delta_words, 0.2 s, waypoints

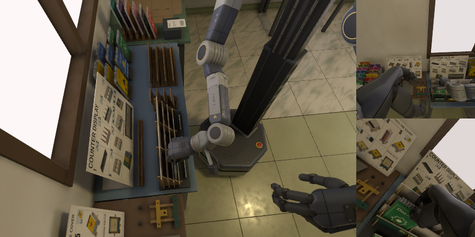R -24 799 266, -19 98 0, -98 -19 -7, 0, tips 17 38 124, 17 57 124, 7 45 63, -10 43 56, -22 41 51. L 231 464 100, -29 83 48, 91 9 40, 57, tips 15 -11 124, 24 -82 125, 6 -83 125, -10 -40 66, -22 -39 60. Base. Camera 1750, -1 87 49, 100 1 0

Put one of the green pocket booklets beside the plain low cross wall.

R down 3 tipaway 0t502520492i501484493r500500500l500500500 L away 1 tipaway 0 open 1t500500500m500500500l500500500 B500500500
